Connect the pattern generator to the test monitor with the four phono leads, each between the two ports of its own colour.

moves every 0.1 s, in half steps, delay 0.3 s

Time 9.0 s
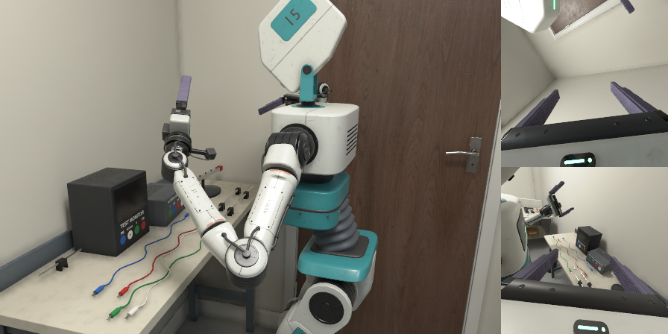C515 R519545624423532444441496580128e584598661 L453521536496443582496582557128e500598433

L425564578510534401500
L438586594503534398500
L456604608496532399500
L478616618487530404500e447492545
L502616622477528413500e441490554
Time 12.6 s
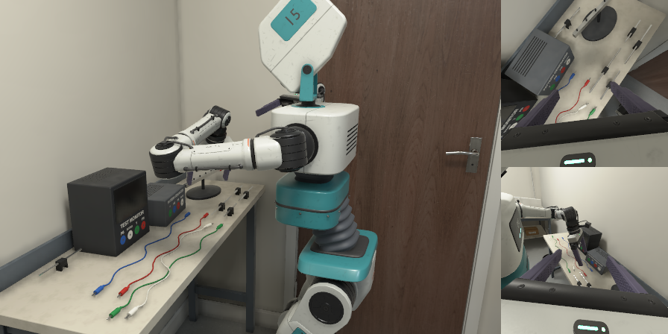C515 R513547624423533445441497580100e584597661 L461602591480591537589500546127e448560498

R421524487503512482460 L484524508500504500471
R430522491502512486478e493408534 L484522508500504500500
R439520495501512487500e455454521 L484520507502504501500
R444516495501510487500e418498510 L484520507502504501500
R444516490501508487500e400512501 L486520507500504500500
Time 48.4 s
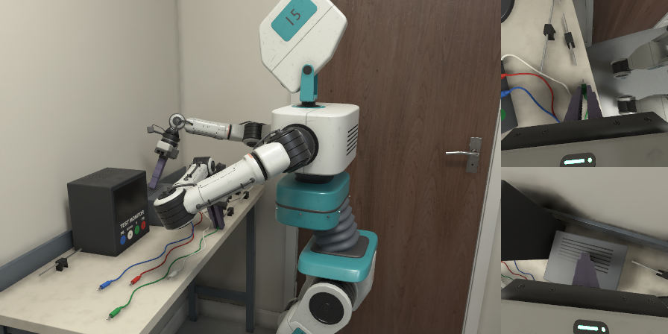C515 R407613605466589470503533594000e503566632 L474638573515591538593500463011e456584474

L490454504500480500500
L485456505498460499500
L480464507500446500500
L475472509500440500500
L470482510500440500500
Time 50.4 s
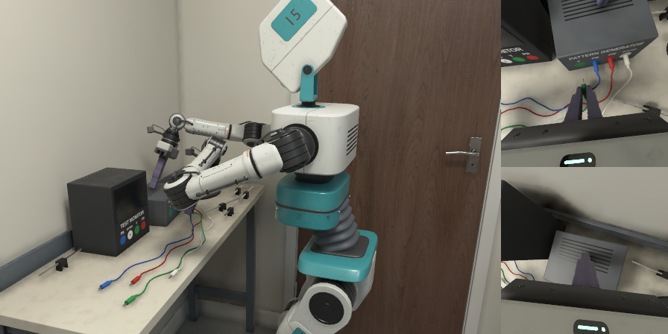C515 R407613605466589470503533594000e503566632 L445628581461592508522501598011e455583504

L493502501
hold
hold
hold
L491500501
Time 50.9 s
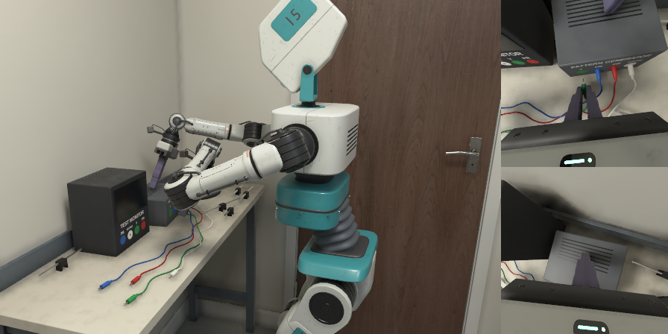C515 R407613605466589470503533594000e503566632 L440630582460591507517500599011e456583505

L484498502500498500500
L483500504
L485500505
L483500504
L484500502
L486500503499500502500
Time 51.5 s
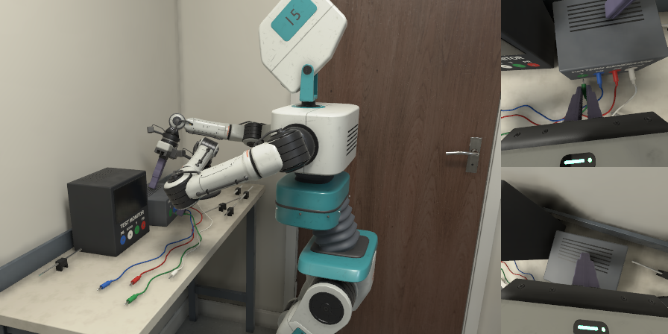C515 R407613605466589470503533594000e503566632 L437630583460591507516500599011e455583505

L483498504
L479496504500500504500
L476496505502500505500
L474494505503500508500
L472492506
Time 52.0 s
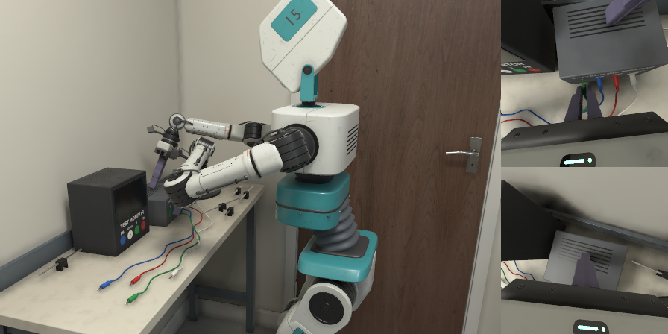C515 R407613605466589470503533594000e503566632 L434630583460592506516501599011e455582506

L467492506503498510500
L463490507
hold
L470490505504500510500
hold
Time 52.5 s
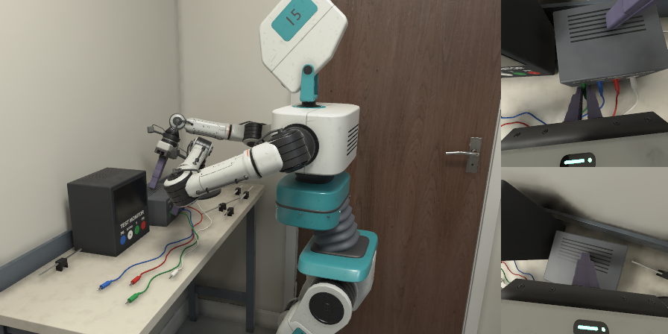C515 R407613605466589470503533594000e503566632 L432630584460592506516501599010e455581506

hold
hold
L484494507502498505500
L489498506503498503500
L496500505502498501500
L500502504503498499500
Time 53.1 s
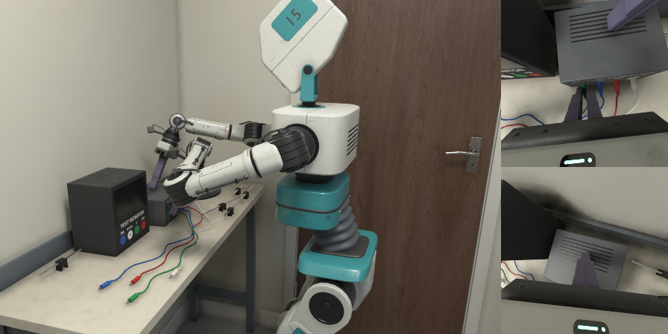C515 R407613605466589470503533595000e503566632 L431630583459591506517501599011e455581505

L503504503501500498500
L503504503501500498500
hold
hold
L503504503501500498510
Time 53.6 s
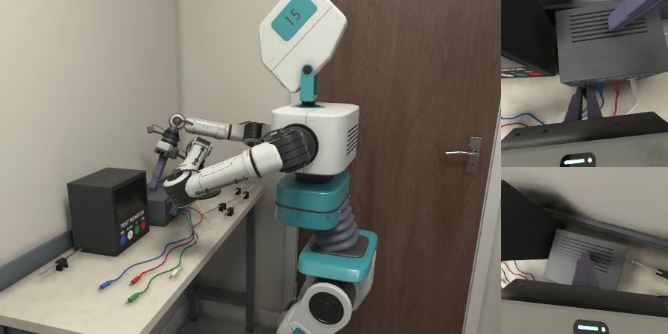C515 R407613605467589470503533594000e503566632 L431630583460591506516500599011e455582506

hold
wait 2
L502502501
hold
L504490500e496488500
L513470501
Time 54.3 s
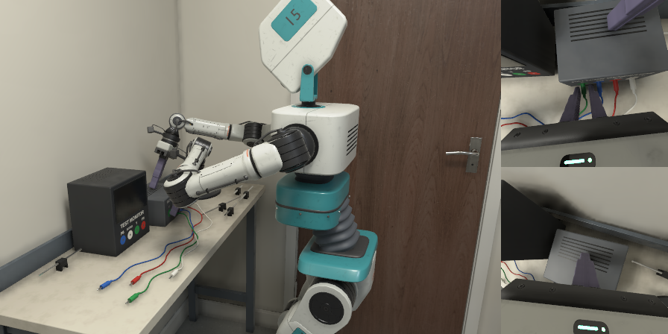C515 R407613605467589470503533594000e503566632 L432630584460592506516500599021e455582506

L523452524503502499500
L535446564509502499500
L536456592513502501500
L531474603514504502500
L526498590513504501500
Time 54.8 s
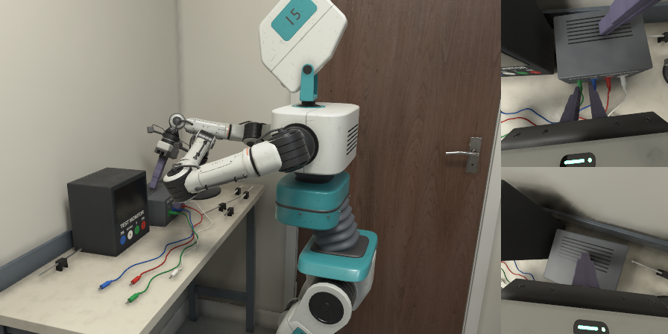C515 R407613605467589470503533595000e503566632 L436622587461592508516498599021e454579508

L519516566508502501500
L512522539504500500500e514500525
L504516521
L499508508
L499504502
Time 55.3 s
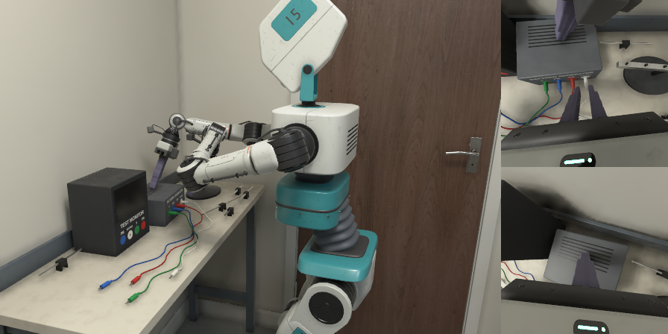C515 R407613605467589470503533594000e503566632 L443619609460590518518489598021e460577525

hold
hold
hold
L496518500
L493534501
L491542501
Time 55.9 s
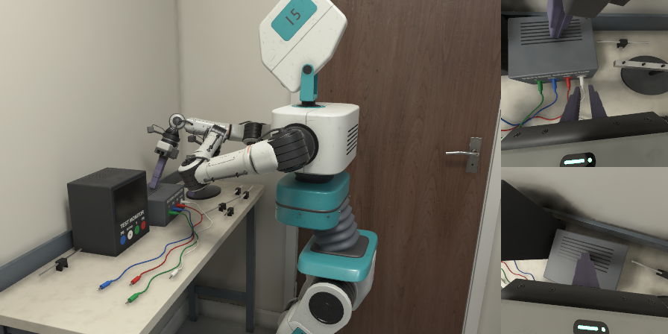C515 R407613605467589470503533594000e503566632 L444621612460590519518488598021e461576526

L493540501
L496530500
L500518500
L500508500
hold
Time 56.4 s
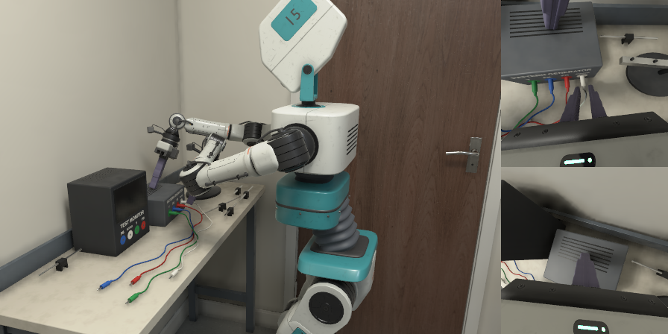C515 R407613605467589470503533594000e503566632 L442629612460590518518488598021e462580525

hold
hold
L499502502500500500480
hold
hold
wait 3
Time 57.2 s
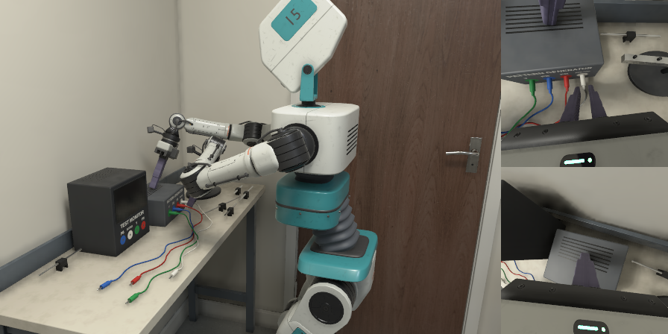C515 R407613605467589470503533594000e503566632 L443631612460590519518488598010e463581525

L497500501
L493500501
L488498502
L484496502500500504500
L478496502501498507500
L471494503503498508500
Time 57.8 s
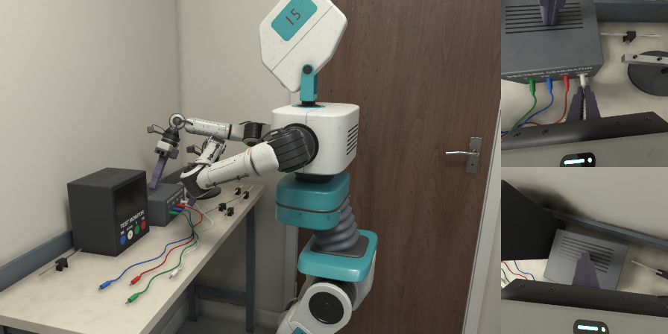C515 R407613605467589470503533594000e503566632 L443631612461590518518488598006e463581525

L466492504503498510500
L460492503
L460490503504498512500
L461490499
hold
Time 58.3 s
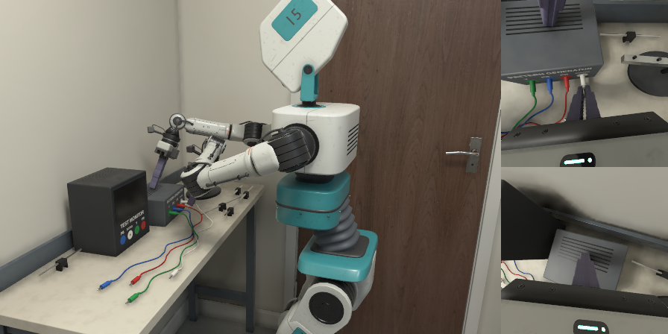C515 R407613605466589470503532595000e503566632 L442631612460590518519488598006e463581525

hold
L471492497501496507500
L481494494500496504500
L489498495499498502500
L496500494
L498502495497498501500
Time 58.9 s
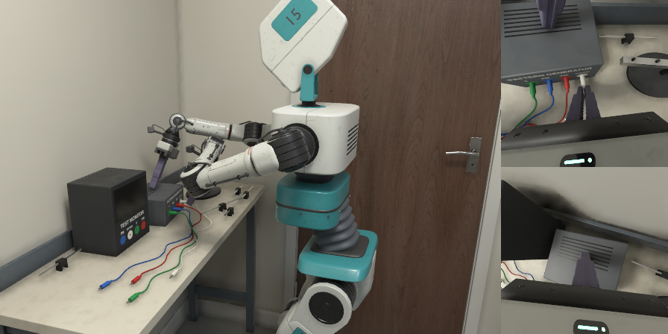C515 R407613605466589470503533595000e503566632 L441631613460590519519487597006e463581525

hold
hold
L498502495500500500518
hold
hold
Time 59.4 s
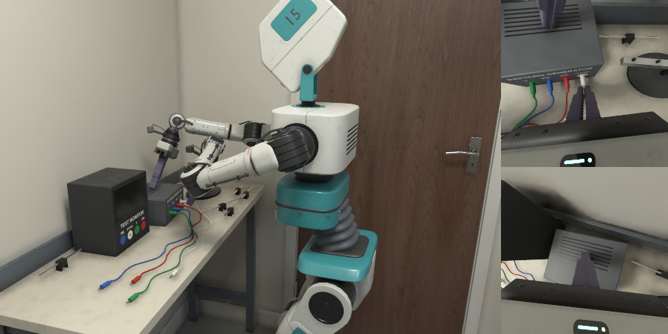C515 R407613605467589470503533595000e503566632 L441631613460590519519488597007e463581526

hold
L499500497498498499500
hold
hold
L498502499
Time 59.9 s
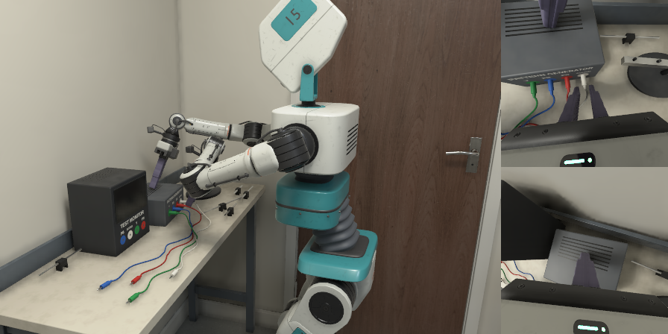C515 R407613605467589470503532595000e503566632 L441631612460590519519487597025e463581525

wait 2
R503510499501500498540 L508482497
R501500498500500500540 L516464487e489484495
R501482498500500500540 L518460451500494500500
R503460499498500499540 L514470413498484499500
R507436499500500500540 L509484387496470498500
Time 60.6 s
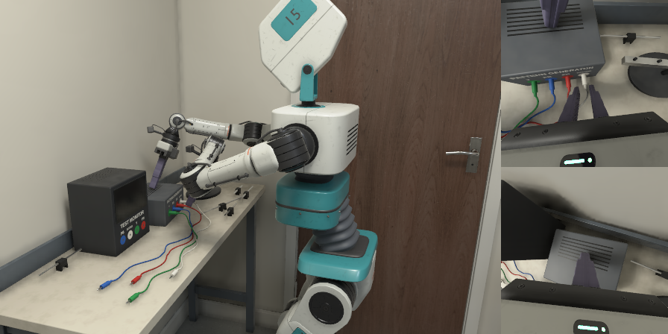C515 R407613605466590471503532595000e503566632 L442630612460590519518488598025e463581525

R520424499500500500529 L506494379496458498500e476496443
R542428498 L504498379494450498500e467468443
R564442498e529510546 L504498379494446498500e466456445
R579460497 L505500377494446498500e469450442
R583472497 L503500376493446495500e471440439
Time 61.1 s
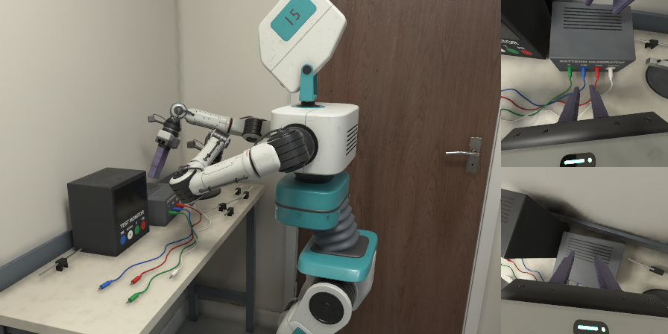C515 R409601605466589471503532595050e504561635 L446623589458590509498489599025e457581512

R586478496 L503500376495446496500e475434434
R581480496 L505498377495446496500e480430427
R564486496 L505498377496446494500e488424424
R542492498 L505498377496446494500e496420421
R520498497e508502507 L505500377496446494500e505424413
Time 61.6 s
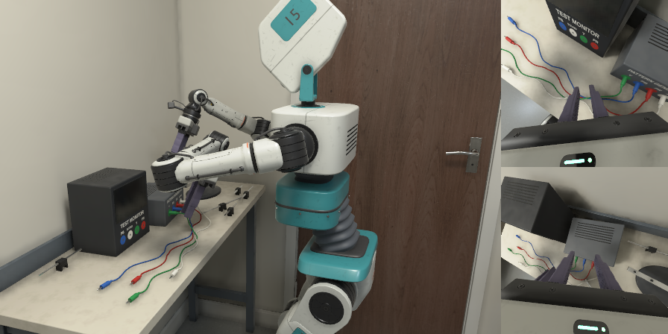C515 R430589605465589471503532595050e514565649 L447622556461591486451492587025e449567495

R507500499 L505498377499446493500e517452405
L505498377499446493500e526482394
L504502379498450495500e534498395
L504514389497462497500
L504528405499476497500
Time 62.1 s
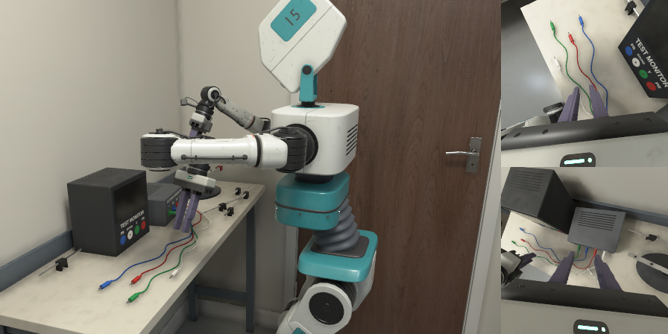C515 R440587604466589470503532595050e518567654 L448621526474592469418496557025e449548471

L502532432498488499500
L502528458
L500518478
L500510489500500500500
hold
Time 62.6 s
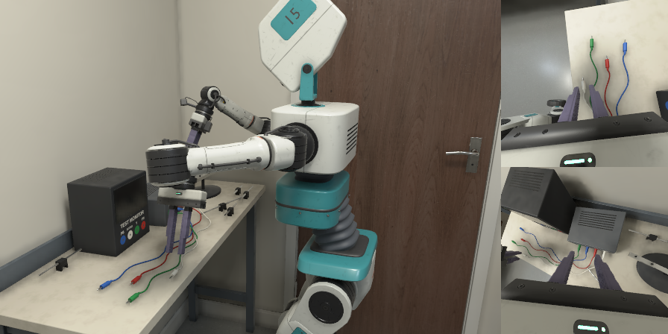C515 R440587604466589470503533595050e519567654 L450625496490592463403500525025e460550446

hold
hold
hold
L501516503
L500532504
L501540503500502500500
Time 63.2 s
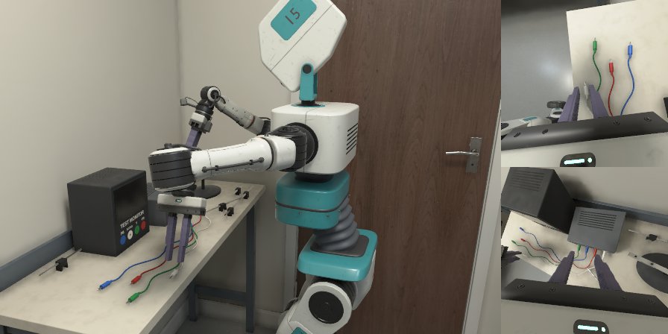C515 R440587604466589470503533595050e519567653 L450629492490592462403500524025e461551444

L501538503
L501528503
L500516500
hold
hold
